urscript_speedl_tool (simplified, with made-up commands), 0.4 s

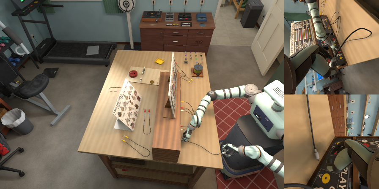R 264 1361 665, -56 82 11, -19 0 -98, 9, tips 15 24 90, 14 55 92, 6 36 62. L 493 1197 459, -65 72 -25, 35 0 -94, 2, tips 15 -28 91, 15 -48 92, 5 -38 53. Base. Camera 1413, -5 76 65, 100 6 0

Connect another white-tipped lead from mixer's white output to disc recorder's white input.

right: speedl(in_tool([0.019, 0.000, 0.028, 0.00, 0.00, 0.00]), a=5)
right: rq_move(225)
right: set_thumb([0.000, 0.000, 0.000])
right: set_index([0.000, 0.000, 0.000])
right: set_middle([0.000, 0.000, 0.000])
left: speedl(in_tool([0.000, 0.000, 0.000, 0.00, 0.00, 0.00]), a=5)
left: rq_move(253)
left: set_thumb([0.000, 0.000, 0.000])
left: set_index([0.000, 0.000, 0.000])
left: set_middle([0.000, 0.000, 0.000])
set_base([0.000, 0.000, 0.000])
